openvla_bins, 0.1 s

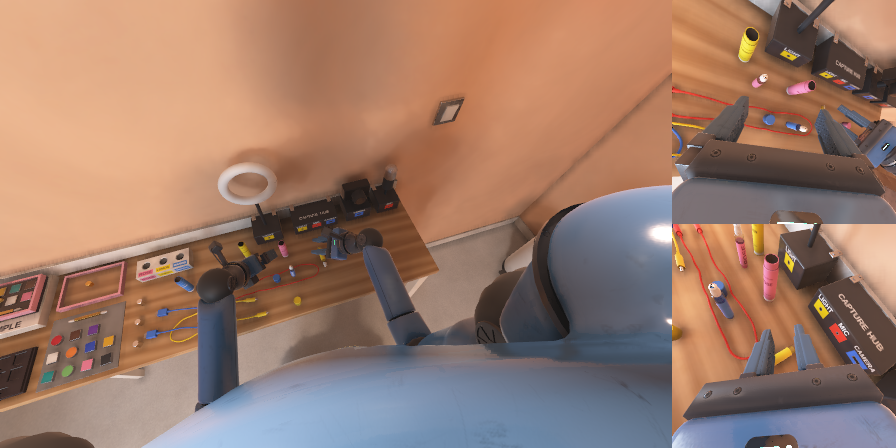R -65 76 879, -72 13 68, 8 -96 26, 30. L -233 115 776, 11 -8 99, 87 -48 -13, 94. Base. Camera 1656, 0 -53 -85

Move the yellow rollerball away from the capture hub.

128 129 127 149 131 114 81 128 128 128 128 128 128 255 128 128 128
